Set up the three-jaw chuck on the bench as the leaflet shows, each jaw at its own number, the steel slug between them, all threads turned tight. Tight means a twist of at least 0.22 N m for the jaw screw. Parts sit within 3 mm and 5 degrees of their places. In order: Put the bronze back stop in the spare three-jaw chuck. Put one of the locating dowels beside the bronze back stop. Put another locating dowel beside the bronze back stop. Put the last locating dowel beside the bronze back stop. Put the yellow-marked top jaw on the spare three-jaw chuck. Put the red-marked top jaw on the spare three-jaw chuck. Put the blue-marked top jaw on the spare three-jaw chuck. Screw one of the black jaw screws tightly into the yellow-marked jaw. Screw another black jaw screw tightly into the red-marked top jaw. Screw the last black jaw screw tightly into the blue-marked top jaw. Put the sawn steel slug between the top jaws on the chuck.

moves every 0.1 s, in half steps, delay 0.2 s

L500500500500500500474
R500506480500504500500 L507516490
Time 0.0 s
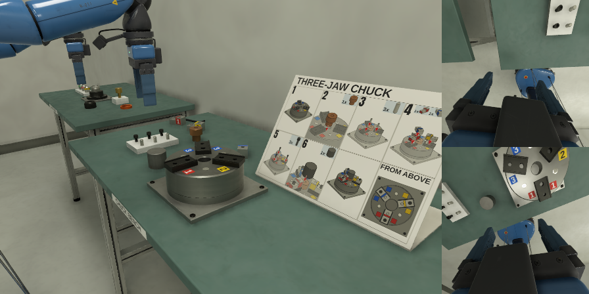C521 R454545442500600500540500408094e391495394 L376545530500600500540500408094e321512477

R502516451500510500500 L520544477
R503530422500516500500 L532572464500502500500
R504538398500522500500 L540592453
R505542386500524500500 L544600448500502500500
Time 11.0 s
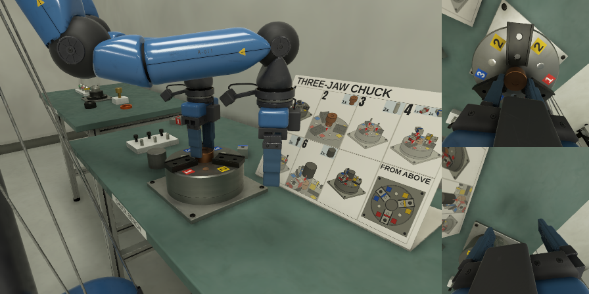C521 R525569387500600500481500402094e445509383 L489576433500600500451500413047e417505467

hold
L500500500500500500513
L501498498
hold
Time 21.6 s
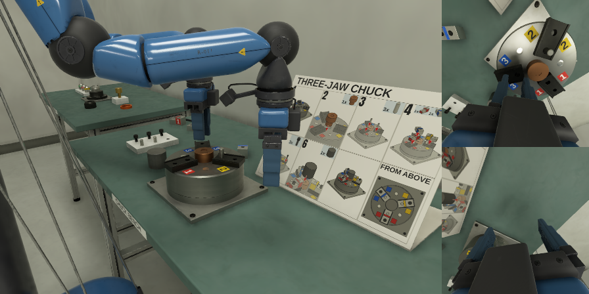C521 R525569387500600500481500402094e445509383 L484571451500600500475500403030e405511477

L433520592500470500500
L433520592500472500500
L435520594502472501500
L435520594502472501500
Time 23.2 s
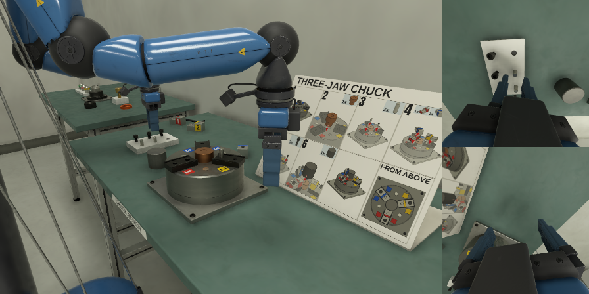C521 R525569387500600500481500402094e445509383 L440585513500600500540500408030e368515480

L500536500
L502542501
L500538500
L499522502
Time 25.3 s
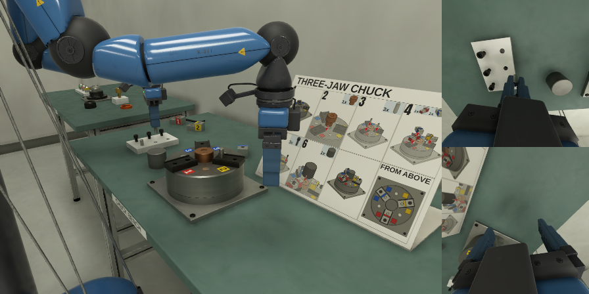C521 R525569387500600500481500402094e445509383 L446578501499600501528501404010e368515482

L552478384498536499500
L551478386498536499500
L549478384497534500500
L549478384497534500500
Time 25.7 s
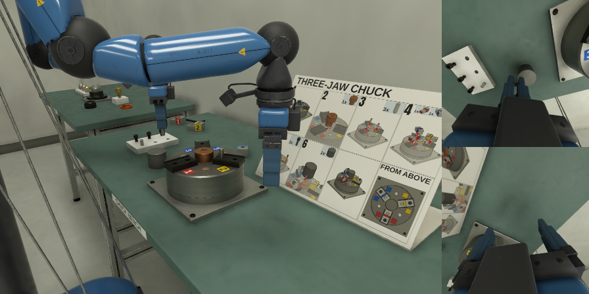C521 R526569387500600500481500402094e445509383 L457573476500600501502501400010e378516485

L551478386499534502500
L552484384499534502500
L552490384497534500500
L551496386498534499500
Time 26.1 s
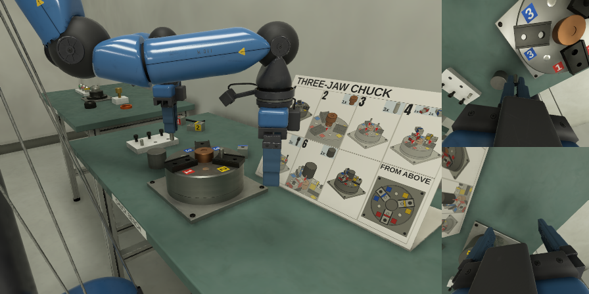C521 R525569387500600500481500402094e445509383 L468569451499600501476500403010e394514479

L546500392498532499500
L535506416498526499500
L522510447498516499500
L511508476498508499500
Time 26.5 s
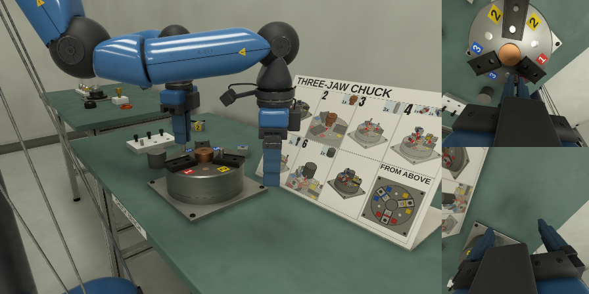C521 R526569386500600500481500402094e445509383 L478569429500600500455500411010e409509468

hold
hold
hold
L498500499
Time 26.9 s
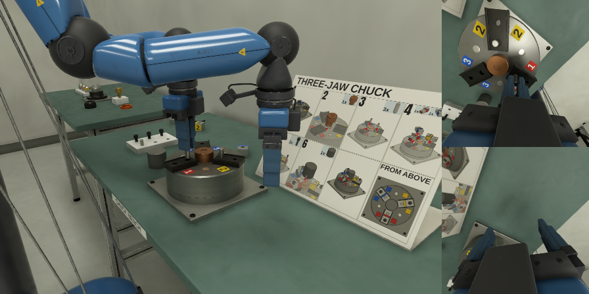C521 R525569387500600500481500402094e445509383 L480570426500600500451500413010e411508466

hold
L500502497
L498504499
L500504500
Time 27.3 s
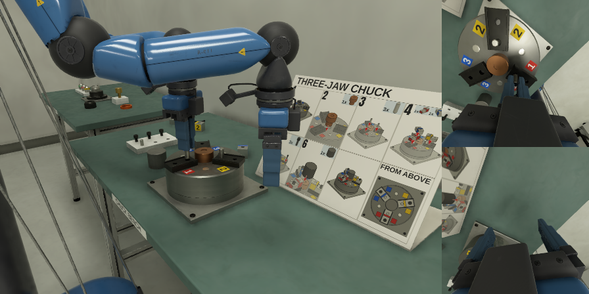C521 R525569387500600500481500402094e445509383 L480571425500600500451500413010e411508466

L499504502
L500504500
L500504500
L500502500
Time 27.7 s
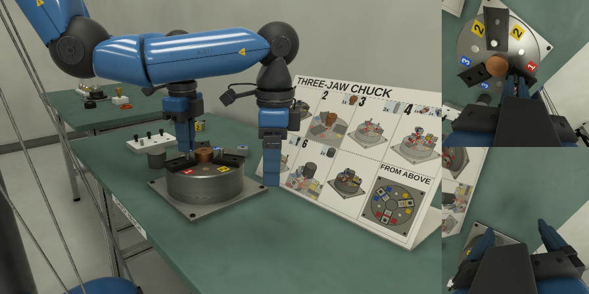C521 R525569387500600500481500402094e445509383 L480572425500600500451500413010e411508466

L500502500
L500504500
L500506500
L500508500
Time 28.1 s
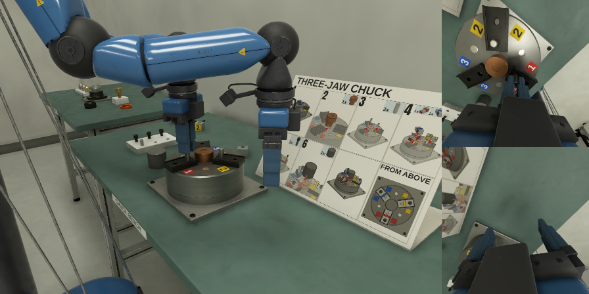C521 R525569387500600500481500402094e445509383 L480573425500600500451500413010e411508466

L498510499
L497508500
hold
hold
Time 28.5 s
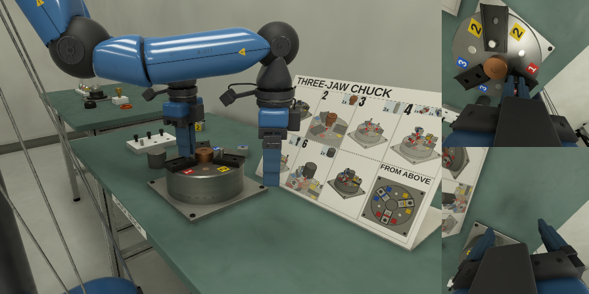C521 R525569387500600500481500402094e445509383 L480574425500600500451500413010e411508466

L500500500500500503512
hold
L500498500500500500500
hold
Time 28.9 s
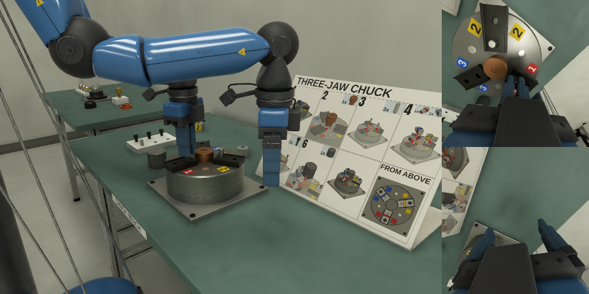C521 R525569387500600500481500402094e445509383 L480574425499600500451499413010e412507466

hold
hold
hold
L498476503
L493456510500498500508
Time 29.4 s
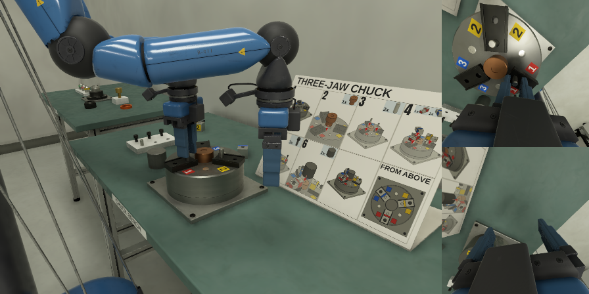C521 R525569387500600500481500402094e445509383 L480574425500600500451500413022e411508466

L482470531500490500500
L466496555500482500500
L451512578500474500500
L442520594502468501500
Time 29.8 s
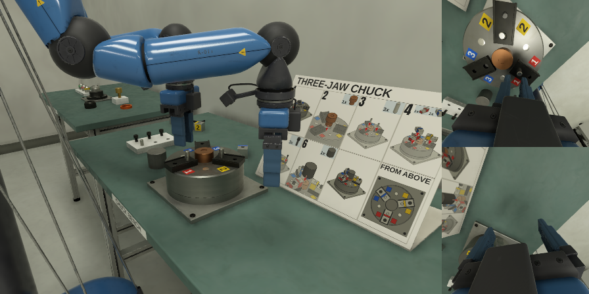C521 R526569386500600500481500402094e445509383 L476568432500600500458500409022e405511470

L439522602502468501500
L437522600500468500500
L439522599500468500500
L440524597502468501500
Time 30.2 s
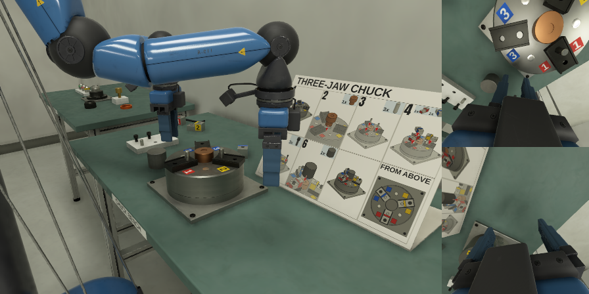C521 R525569387500600500481500402094e445509383 L462573454500600499482499402030e387515482

L439524599502466501500
L440522600503468500500
L440522600503468500500
L440524600502468501500
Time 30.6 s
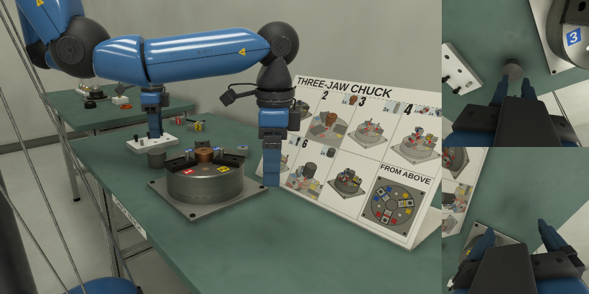C521 R525569387500600500481500402094e445509383 L449578476500600499507499400030e370515486

L441522598500468500500
L442522594501468498500
L451518578503474500500
L466514559503482502500
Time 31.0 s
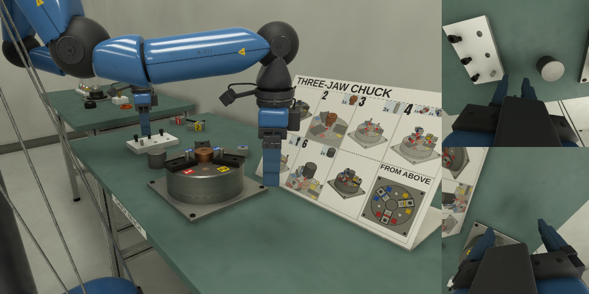C521 R525569387500600500481500402094e445509383 L435583497500600498532499405030e358513480

L482508534503490502500
hold
hold
hold
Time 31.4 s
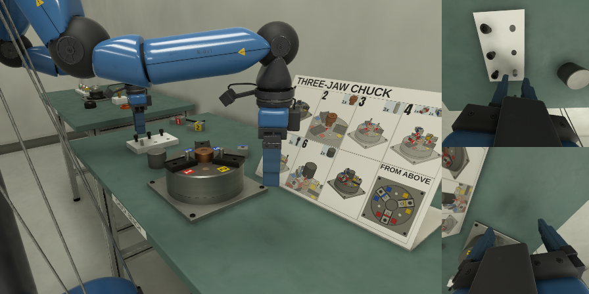C521 R525569387500600500481500402094e445509383 L430585505499600500540500408030e357513476

hold
hold
L500518500
L499538502
L499542502
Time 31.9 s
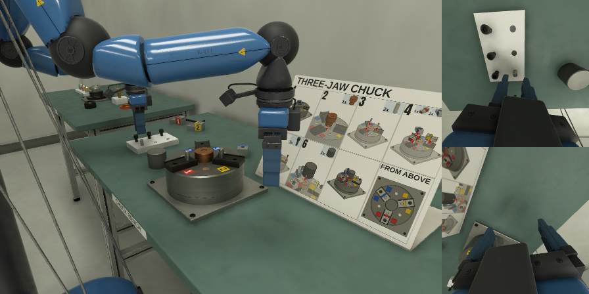C521 R525569387500600500481500402094e445509383 L430585505499600500540500408030e358513477

L500538500
L500522500
hold
hold
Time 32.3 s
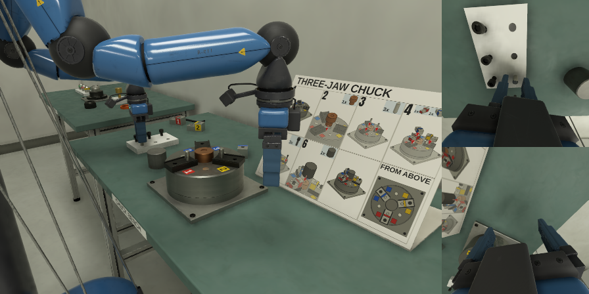C521 R525569387500600500481500402094e445509383 L430594505499600500540500408030e359513477

L500500500500500497470
L500500500
L500498500500500500500
hold
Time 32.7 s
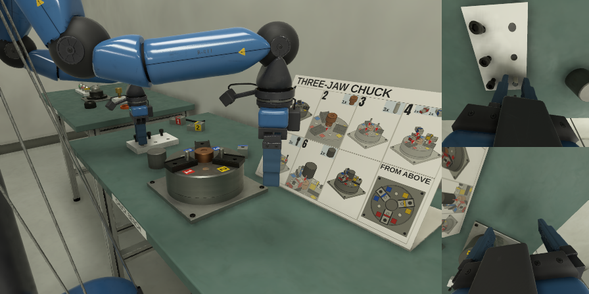C521 R525569387500600500481500402094e445509383 L430594506500600500540500408030e359513477

L500500500
hold
hold
hold
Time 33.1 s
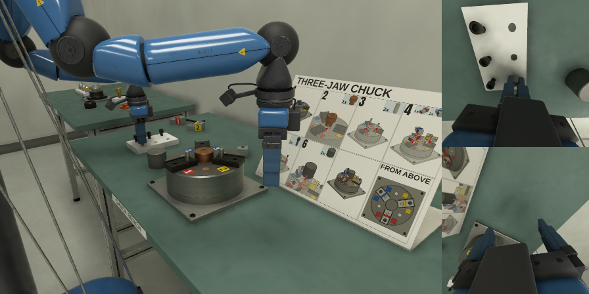C521 R525569387500600500481500402094e445509383 L430594506500600500540500408010e359513477

L501466498
L505434494500502500500
L522430474500508500500
L543440452500514500500
L567454430499522502500
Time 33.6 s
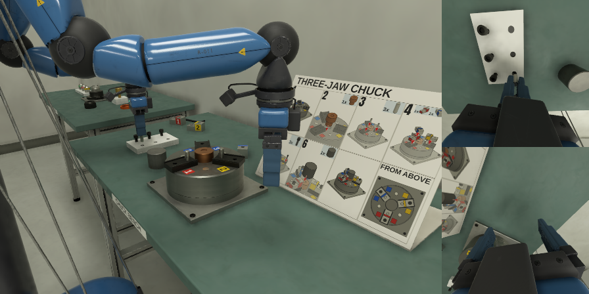C521 R525569387500600500481500402094e445509383 L432583503500600500537500407010e357513478

L582470414499526502500
L587476408499528502500
L587476408497528500500
L588476406498528499500
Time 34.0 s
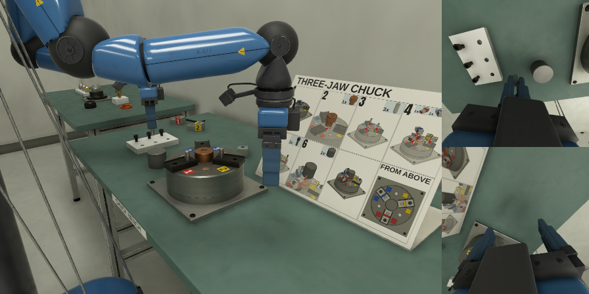C521 R525569387500600500481500402094e445509383 L449575486499600501520501402010e369515485

L588476406498530499500
L585476406497530500500
L587480408497528500500
L587486408498528499500
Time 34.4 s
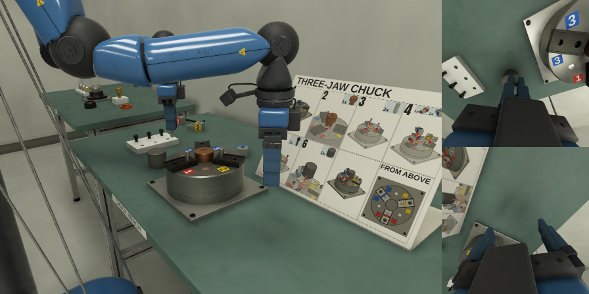C521 R525569387500600500481500402094e445509383 L468570465499600500497500400010e391515482

L582492411498526499500
L562502434498520499500
L540510457498514499500
L518508479
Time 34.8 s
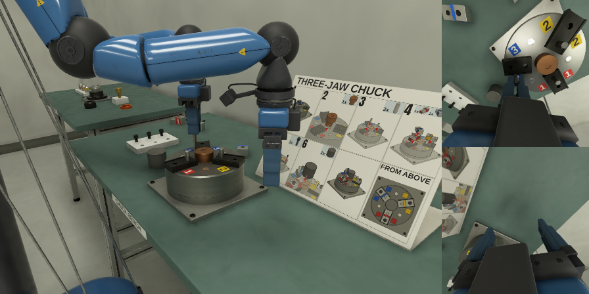C521 R526569387500600500481500402094e445509383 L485569447499600500479500402010e410509474

hold
hold
hold
hold
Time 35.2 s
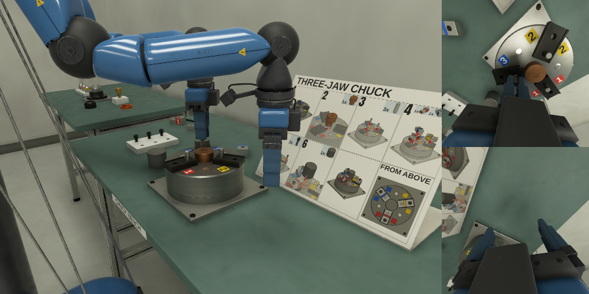C521 R525569387500600500481500402094e445509383 L488570444500600499476499403010e413508472

hold
L500502500
L500504500
L500504500
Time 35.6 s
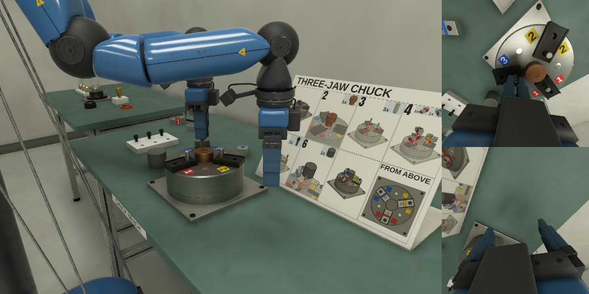C521 R526569387500600500481500402094e445509383 L488571445500600499476499403010e413508472

L500504500
hold
L500502500
L500504500
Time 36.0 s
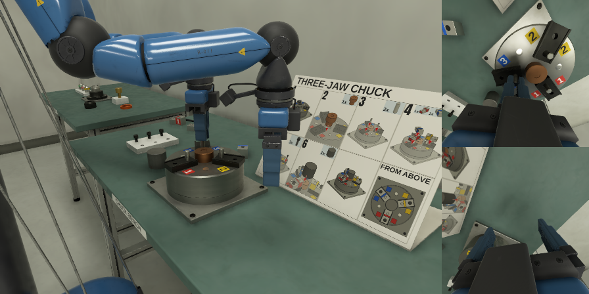C521 R525569387500600500481500402094e445509383 L488571445500600499476499403010e413508472

hold
L498502499
L498506499
L499510502
